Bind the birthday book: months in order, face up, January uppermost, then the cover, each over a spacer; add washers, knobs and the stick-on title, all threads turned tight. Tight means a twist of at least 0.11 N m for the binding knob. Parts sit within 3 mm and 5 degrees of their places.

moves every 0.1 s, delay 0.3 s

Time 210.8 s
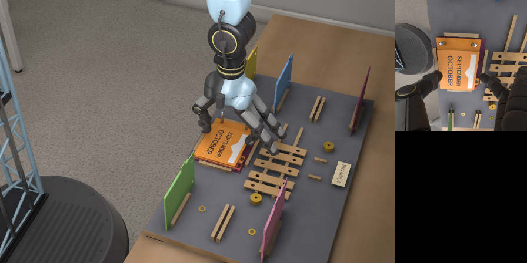C542 R513731510500600500592500462084t500445676i530622659m500553678r470622658e489549519

R549494497
R547494497499499499500i500505496
R539499497i500503497
R529507498
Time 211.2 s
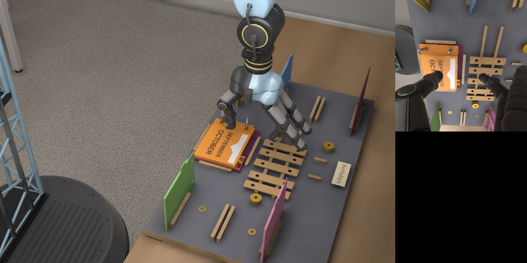C542 R529728509499600500593501463083t500446676i530621660m500552678r470625657e490550523

R519513498
R509516499
R503513499
hold
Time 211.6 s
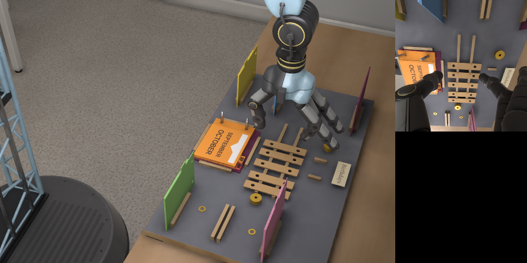C542 R545727508500600499593500463083t500446676i530624657m500552678r470625657e492557526

hold
hold
hold
R499507500500500499500
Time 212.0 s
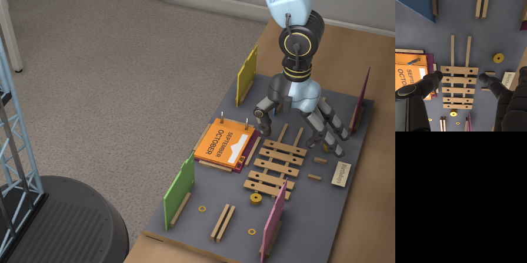C542 R548732508500600499593500463083t500446676i530624657m500552678r470625657e493562526

R499513500
R499515500
R500511501
R499506501
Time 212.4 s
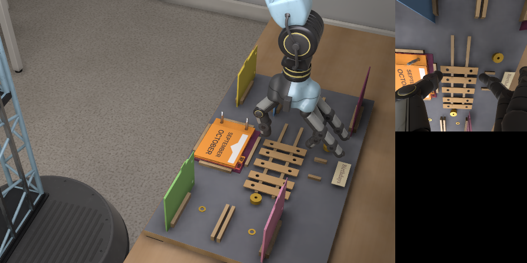C542 R548733508501600499593499463083t500446676i530624657m500552678r470625657e493563525

hold
hold
R500500500500501500500t500502500m500498500
Rt500505500m500495500
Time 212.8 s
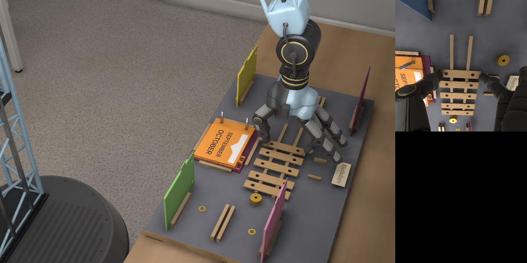C542 R548738508501600499593499463083t500446676i530624657m500552678r470625657e494567525

hold
Rt500505499m500495499
Rt500505497m500495496
Rt500502498m500498499
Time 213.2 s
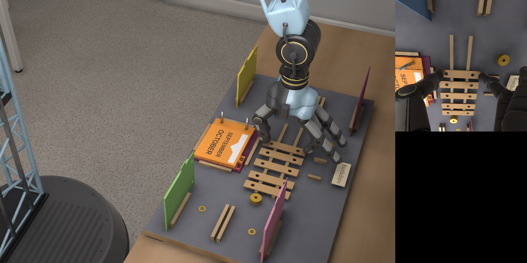C542 R548738508501600499593499462079t500448676i530624657m500550678r470625657e494567525

Rt500503501i500497502m500494501r500498501
Ri500494505r500496504
Rt500506500i500494505m500491499r500495505
Ri500495504m500492498r500492506
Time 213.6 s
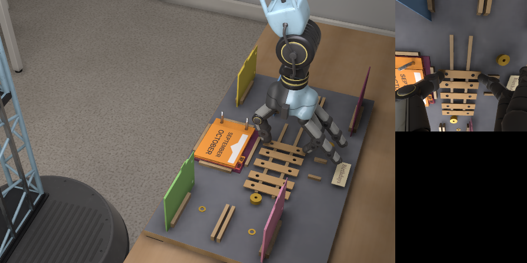C542 R548738508501600499593499463076t500450674i530624657m500549676r470625657e494567525

Ri500494505r500496504
Ri500494504
Ri500494504
hold
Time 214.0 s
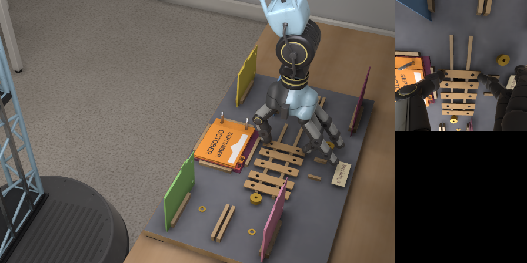C542 R548738508501600499593499463075t500450675i530617663m500548677r470615665e494567525

R500495500
R499487500
R495477503
R487470508
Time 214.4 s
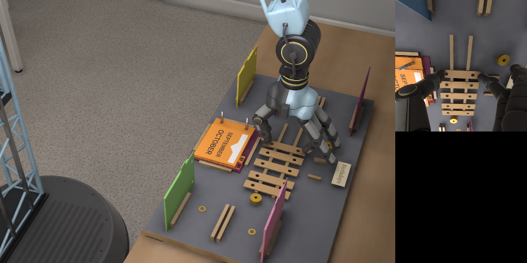C542 R548738508501600499593499463075t500450675i530611667m500549677r470616665e494567525

R477469515
R467473522
R459482527
R456491529
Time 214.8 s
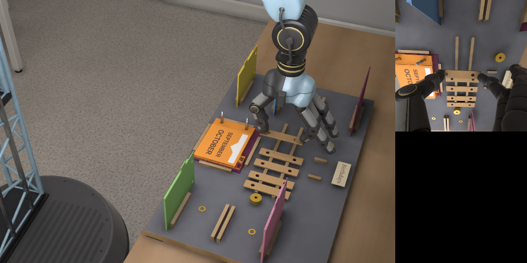C542 R544728510501600499593498463075t500450675i530611667m500549677r470616665e492558526

R458498527500501501500
R463502523
R473506518
R484511511
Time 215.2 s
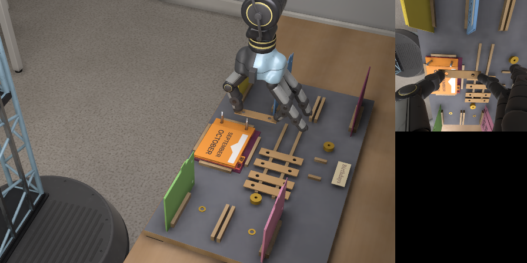C542 R530722519502600499593498463075t500450675i530611667m500549677r470616665e489544531

R493512504
hold
hold
R500500500
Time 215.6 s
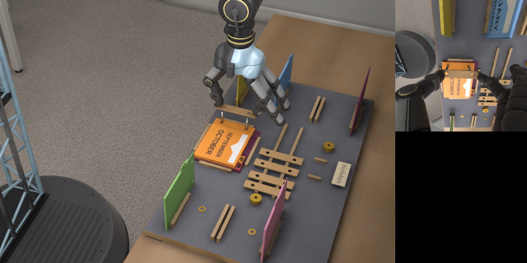C542 R518725527501600499592498462075t500450675i530611667m500549677r470616665e489543535

hold
hold
hold
R499502501499500501500
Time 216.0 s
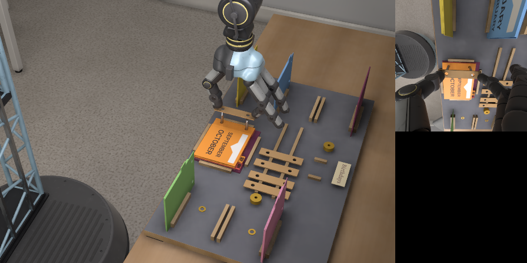C542 R518726527501600499592499462075t500450675i530611667m500549677r470616665e490544534

R499505502
R500508503499500501500
R500509501
R500512500
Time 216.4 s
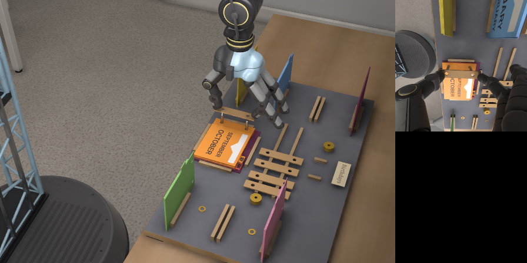C542 R518726527500600498592499462075t500450675i530611667m500549677r470616665e490544535

R500516499
R500518500
R500516500t500504499m500494499r500501499
R500511500t500502500m500498500r500501500
